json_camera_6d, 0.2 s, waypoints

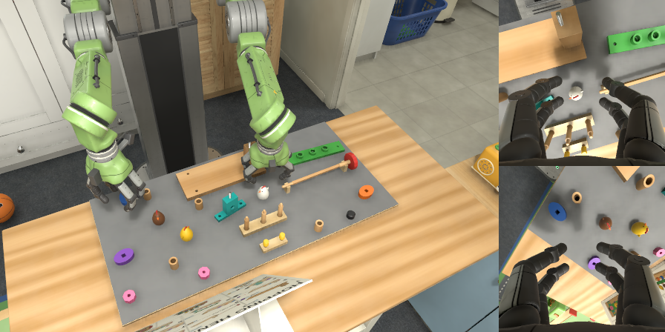R -301 72 909, -2 66 75, 93 29 -23, 44, tips 18 -30 146, 18 30 146, -18 29 147, -18 -29 147. L 46 15 1024, -1 43 90, 99 -13 7, 60, tips 18 38 147, 18 -38 147, -18 -38 146, -18 38 147. Base. Camera 869, 2 -66 -75
{"right": {"position": [-0.301, 0.072, 0.909], "rotation": [0.367, -0.690, 0.624, 0.930, 0.289, -0.226], "gripper": 0.044, "thumb": [0.018, -0.030, 0.146], "index": [0.018, 0.030, 0.146], "middle": [-0.018, 0.029, 0.147], "ring": [-0.018, -0.029, 0.147]}, "left": {"position": [0.046, 0.015, 1.024], "rotation": [-0.148, -0.894, 0.424, 0.989, -0.130, 0.071], "gripper": 0.060, "thumb": [0.018, 0.038, 0.147], "index": [0.018, -0.038, 0.147], "middle": [-0.018, -0.038, 0.146], "ring": [-0.018, 0.038, 0.147]}, "base": [0.000, 0.000, 0.000]}

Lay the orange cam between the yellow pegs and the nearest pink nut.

{"right": {"position": [-0.323, 0.074, 0.909], "rotation": [0.368, -0.695, 0.618, 0.930, 0.289, -0.229], "gripper": 0.043, "thumb": [0.018, -0.030, 0.146], "index": [0.018, 0.030, 0.146], "middle": [-0.018, 0.030, 0.147], "ring": [-0.018, -0.030, 0.147]}, "left": {"position": [0.062, 0.010, 1.016], "rotation": [-0.374, -0.865, 0.336, 0.922, -0.308, 0.234], "gripper": 0.060, "thumb": [0.018, 0.038, 0.147], "index": [0.018, -0.038, 0.146], "middle": [-0.018, -0.039, 0.146], "ring": [-0.018, 0.038, 0.147]}, "base": [0.000, 0.000, 0.000]}
